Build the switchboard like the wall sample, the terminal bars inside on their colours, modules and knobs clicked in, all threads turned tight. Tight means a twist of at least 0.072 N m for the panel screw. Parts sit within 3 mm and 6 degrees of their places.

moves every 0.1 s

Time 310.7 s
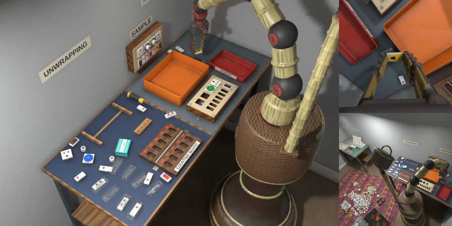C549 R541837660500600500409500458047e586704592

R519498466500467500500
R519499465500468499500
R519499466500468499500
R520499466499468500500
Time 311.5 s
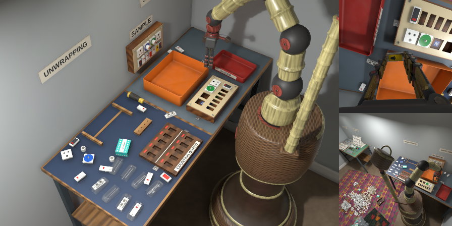C549 R556837634500600500477500403047e597692575

R519499466500468499500
R519499466500468500500
R520498466499468500500
R520499466499468500500
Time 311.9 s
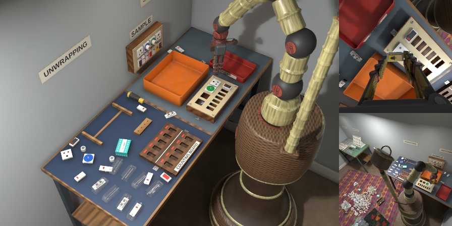C549 R564837620500600500522500402047e602688567

R520499466499468500500
R519500466500468500500
R519502467500468499500
R517511470500467499500
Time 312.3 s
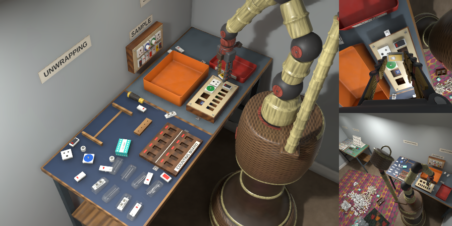C549 R571839607500600501562500422047e607685558

R514520475499469500500
R509529484499476500500
R505531492500485500500
R502521498
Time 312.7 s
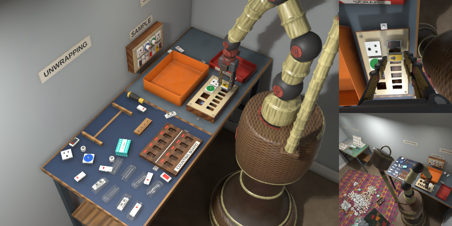C549 R574850602500600500582500443047e605688562

hold
hold
R501498498500500500500
hold
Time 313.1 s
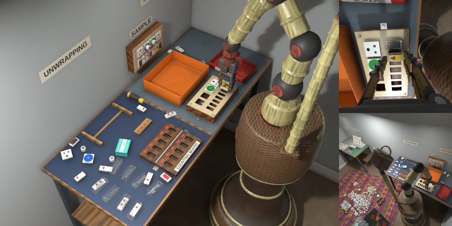C549 R575851602500600500583500444047e604689563

R500500500
R501502500
R501504500
R501504500
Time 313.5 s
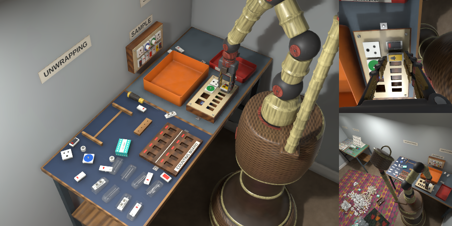C549 R574852602500600500583500444047e603690564

R501503499
R501503499
R501502499
R501501499500499500500
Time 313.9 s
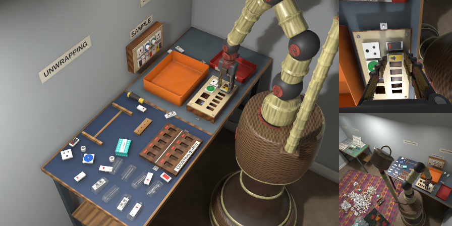C549 R574854602500600500583500444047e602691565

hold
hold
R501503499
R501505499
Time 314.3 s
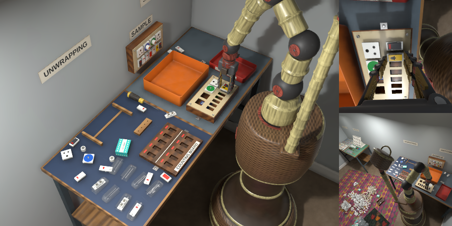C549 R574854602500600500583500444047e602691565

R501507498
R501508498
R501508498
R501511498
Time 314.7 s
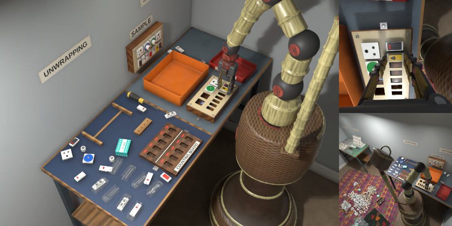C549 R574855602500600501583500444047e601692566

R502513498
R502514498
R502511498
R502510498
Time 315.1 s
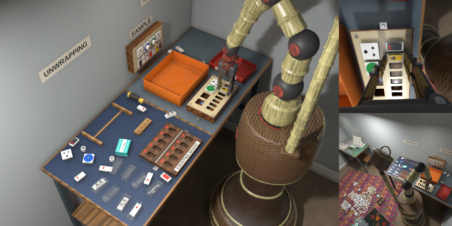C549 R574857602500600501583500444047e600693567

R502504498
R501499498
R501497498
hold
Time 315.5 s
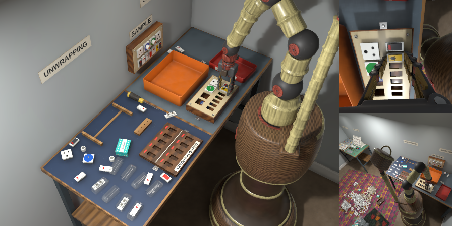C549 R574857602500600501583500444047e601693567

hold
R501497498499500500510
R501497498500500500509
hold
hold
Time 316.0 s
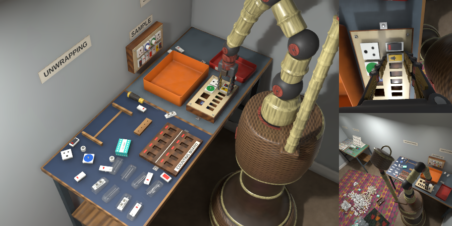C549 R574857602500600501583500444048e601692567

R501497498499500500500
hold
R501496500
R501483500
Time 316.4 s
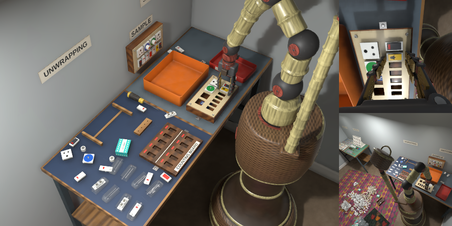C549 R575855602500600500583500444056e601692566

R499468502
R490460514501501501500
R480464527
R469478542500501500500
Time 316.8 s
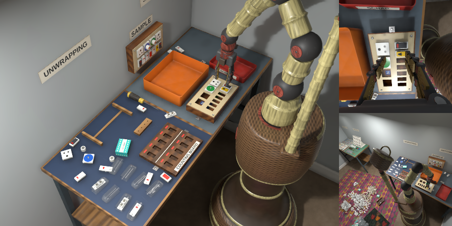C549 R569841609499600501583501443056e605687561

R462492550499501500500
R460500554500502501500
R461500554
R463498552501502501500
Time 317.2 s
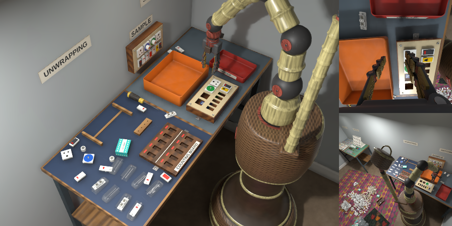C549 R553841631499600500581500442056e596692573

R463498551501502501500
R462499552
R462499552502501502500
R461499552502501502500
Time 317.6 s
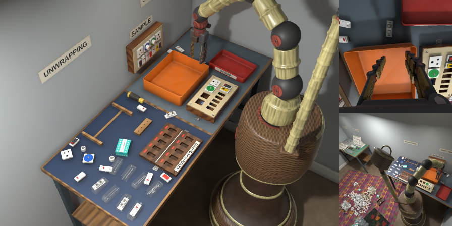C549 R537841652499600500580501440056e586702586

R462499552502502502500
R462499552
R462498552502502501500
R461498552
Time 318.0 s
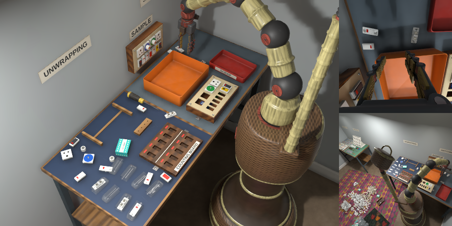C549 R521842673498600501578502438056e577714599

R462501551502501502500
R465510547502501502500
R470521541502502502500
R480530526
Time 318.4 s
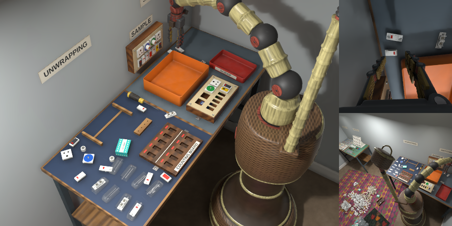C549 R507848692497600502577504437056e568733611

R490532511
R498521501
R501507498
hold
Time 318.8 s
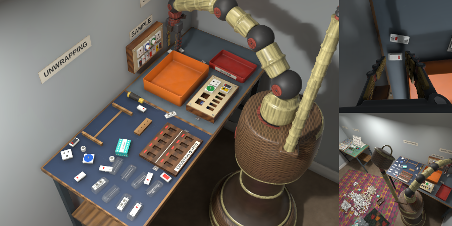C549 R506855693496600503577505437056e566742614

hold
hold
hold
R499508499500501500500
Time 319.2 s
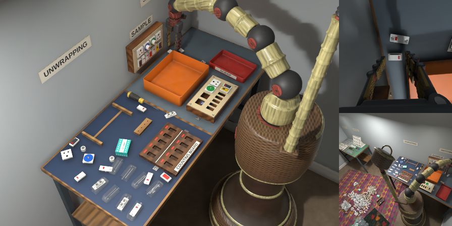C549 R506856693496600503577505437056e566742614

R499517499500502500500
R499522498
R499517500
R500508499
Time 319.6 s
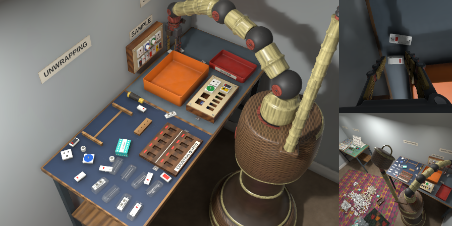C549 R505864694496600503576505435056e564747615

hold
hold
hold
hold
hold
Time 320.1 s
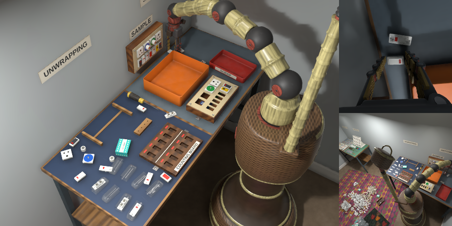C549 R505864693496600503576505435056e564747615

R501498499500500500460
R501498498500500500460
R501498498500500500460
hold
hold
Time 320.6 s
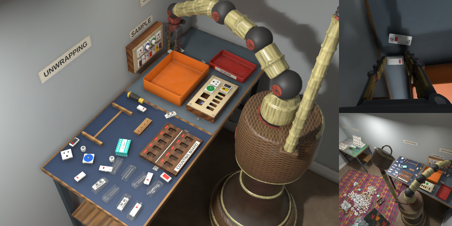C549 R505864693496600503576505435050e564748615

R501498499500500501460
R501498499500500501490
R501498499500500500490
R501498499500500500490
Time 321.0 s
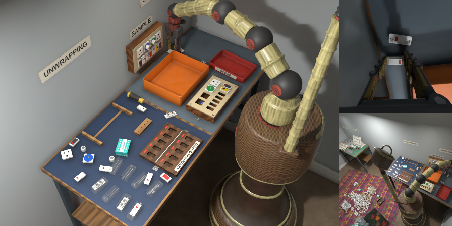C549 R505864693496600502576505435047e564748616

hold
R501495498
R501481498
R502464497500503500500
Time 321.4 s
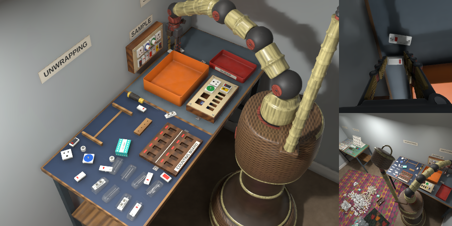C549 R505863693496600502576505435047e565746615

R503449497500513500500
R506446494500523500500
R510451486500530500500
R516461477500532499500
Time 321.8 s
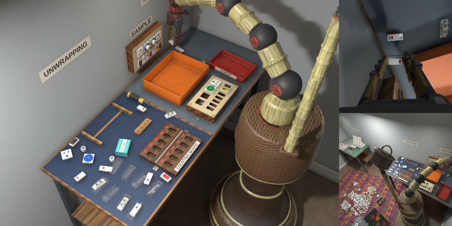C549 R507843691496600504556506417047e568732610

R521475467499533499500
R525487461499533499500
R528496458499533500500
R528498457499532500500
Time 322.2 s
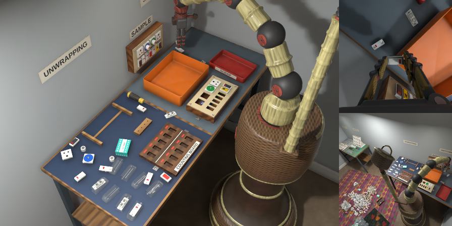C549 R516837677498600505513506401047e574716600

R528498457499532500500
R528499457499533499500
R527499457499533499500
R527498457499533499500
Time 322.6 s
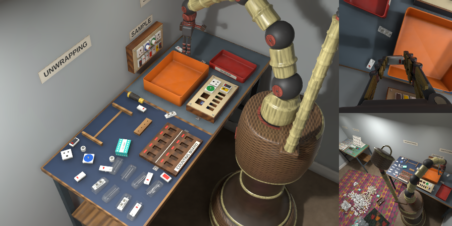C549 R527837660501600505468505405047e580706590

R527498458499533500500
R528498458499533500500
R528499457499532500500
R527499457499532499500
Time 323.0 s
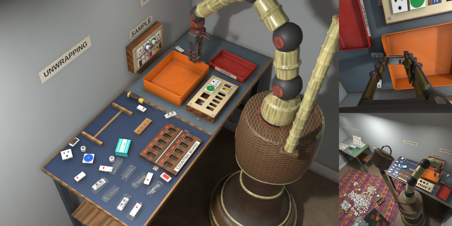C549 R538837644502600504430505429047e587698580

R527499457499533499500
R527498458500533500500
R528499457500533500500
R528499457499533500500
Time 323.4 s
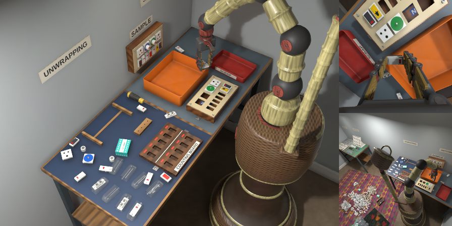C549 R549837627504600503406505467047e594692570

R527499457499533500500
R527498458499533500500
R527499457499533500500
R527501458499532500500
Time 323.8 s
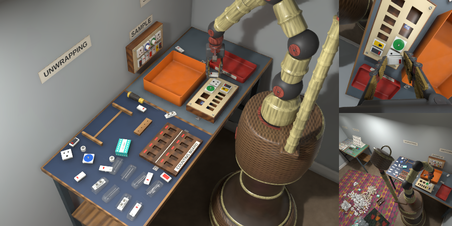C549 R560837610504600500401504513047e601687560

R525509461499532499500
R522519466499531499500
R515530478499524500500
R508533490500515500500
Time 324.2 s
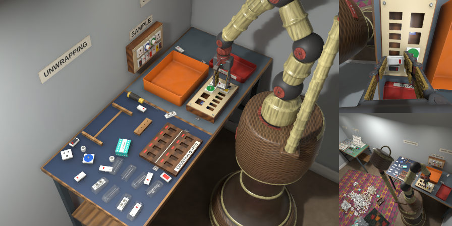C549 R569844597505600498414505551047e604687557

R504523497500507500500
hold
hold
hold
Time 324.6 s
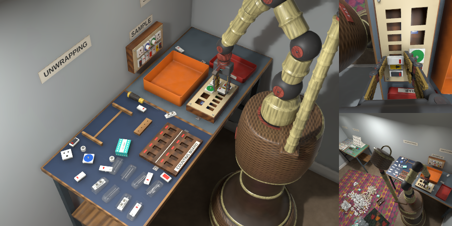C549 R570851596505600498417505556047e601690560

hold
hold
hold
R501500500
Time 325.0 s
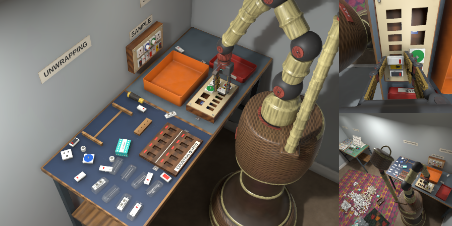C549 R570851596505600498417505556047e601690560

R501500500
hold
hold
hold
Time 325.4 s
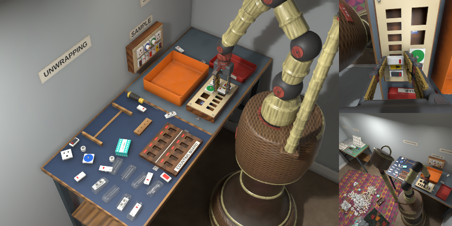C549 R570851596505600498417505556047e600690561

R500501498506500495500
R500503496511500491500
R499504496510499493500
R499503498
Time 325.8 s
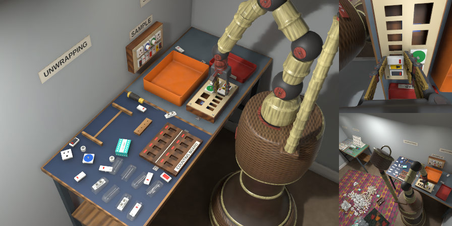C549 R569853595513599509417506556047e597692558

R501503500501500500500
R501503501
R501502500
hold
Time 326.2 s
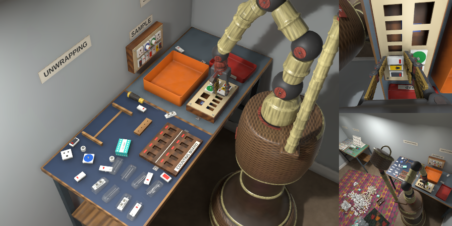C549 R569854595513599509418506556047e596693558

hold
hold
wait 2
R502502500
R501505500
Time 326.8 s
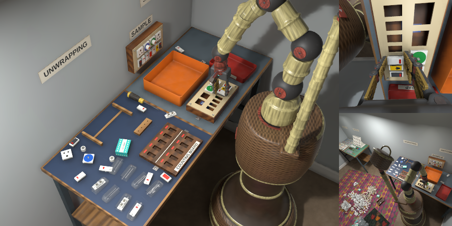C549 R569854595513599509418506556047e596693558

R502507501
R502508501
R502508500
R502510500
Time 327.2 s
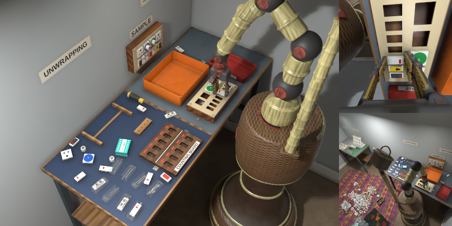C549 R569855595513599509418506556047e595694559

R502513500
R502515500
R502516500
R502514500
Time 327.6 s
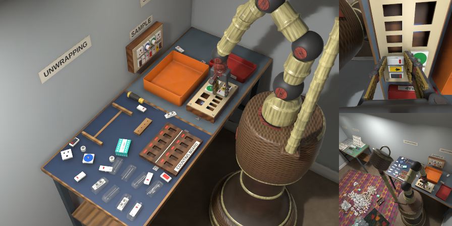C549 R569856595513599510418505556047e595694559

R502508500
R502501500
R502500500
hold
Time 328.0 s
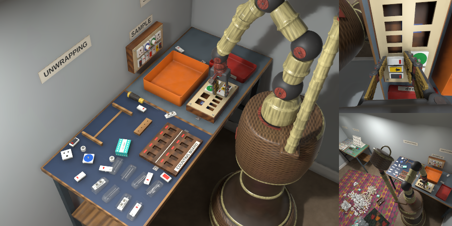C549 R569856595513599509418506556047e595694559

R502500500
hold
hold
R502502500
R502505500
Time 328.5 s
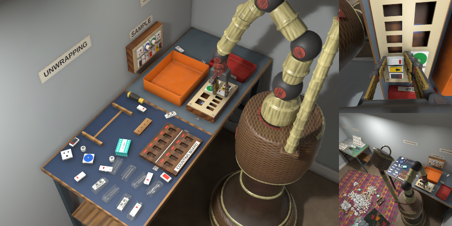C549 R569856595513599509418506556047e595694559

R502507500
R502509500
R502512500
R502514500
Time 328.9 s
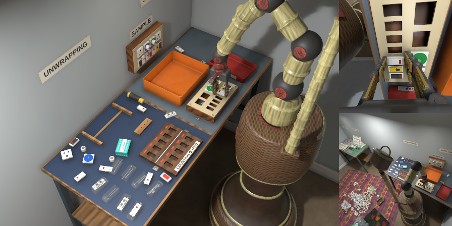C549 R569856595513599509418506556047e595694559

R503516500
R503518500
hold
R503516500
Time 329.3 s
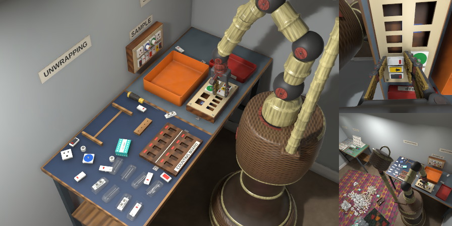C549 R569856595512599510417504556047e595694559

R502509500
R502501500
R502499500
hold
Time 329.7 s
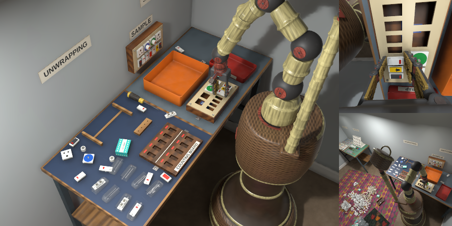C549 R569856595513599508418506556047e595694559

hold
R502502500
R502505500
R502508500
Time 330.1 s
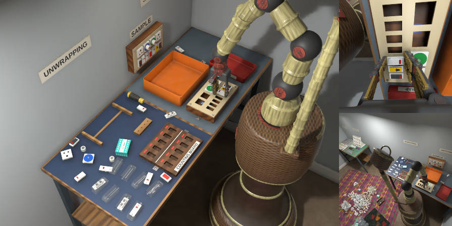C549 R569856595513599508418506556047e595694560

R502511499
R502514499e491508507
R503517499e490510509
R503520499e488512511
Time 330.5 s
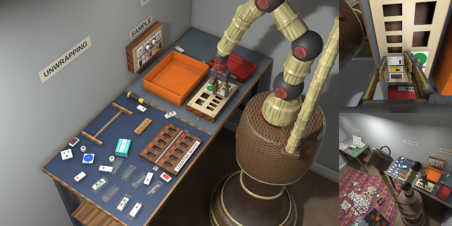C549 R569856595512599510418505556047e594694560

R503522499e487514512
hold
R503520499
R502511500
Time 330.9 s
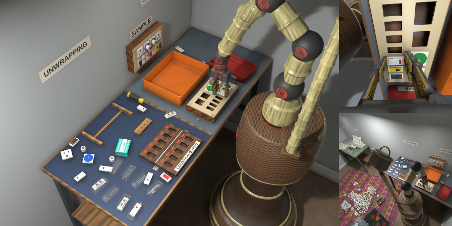C549 R569856595511599511417503556047e594694560

R502501500
R502499500
R502499500
hold
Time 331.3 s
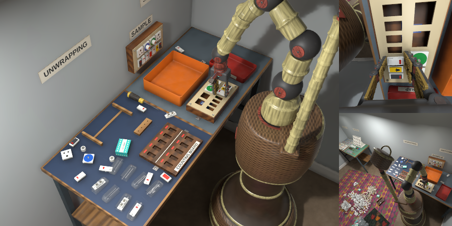C549 R569856595512599508418506557046e595693560

hold
R502499500
R502498500
hold
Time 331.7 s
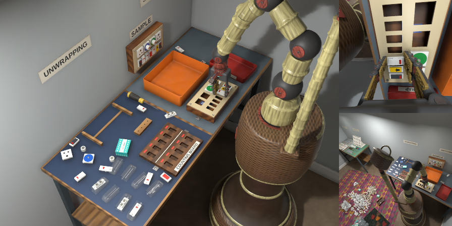C549 R569856595512599509418505556047e595693560

hold
R501499500500500500500
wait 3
R501499500500500500500
hold
hold
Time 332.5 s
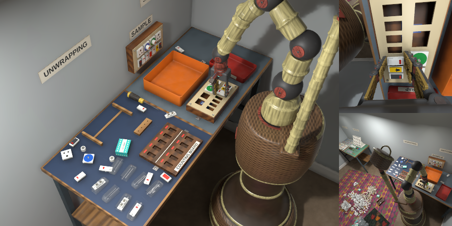C549 R569856595512599508418505556046e595693560

hold
R501499500500500500510
R501499500500500500509
hold
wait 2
